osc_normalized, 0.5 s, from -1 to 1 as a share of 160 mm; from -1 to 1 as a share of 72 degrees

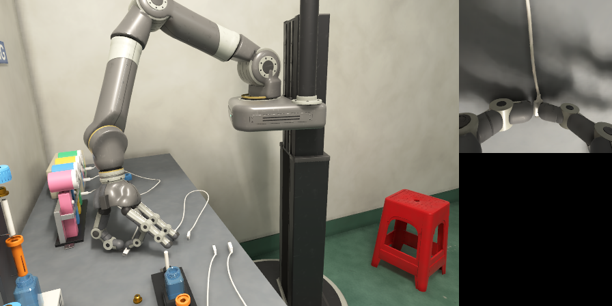R 469 376 12, -9 19 -98, -98 15 12, 5, tips 0 -15 157, 30 124 158, 0 13 160, -30 124 157. Base. Camera 234 1105 462, -6 -96 -28, -100 7 -4

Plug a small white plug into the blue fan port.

[0.018, -0.002, -0.012, 0.000, 0.000, 0.000, 0.94, 0.000, 0.000, 0.000, 0.000, 0.000, 0.000, 0.000, -0.006, 0.005, 0.000, 0.000, 0.000, 0.000, 0.000, 0.000]
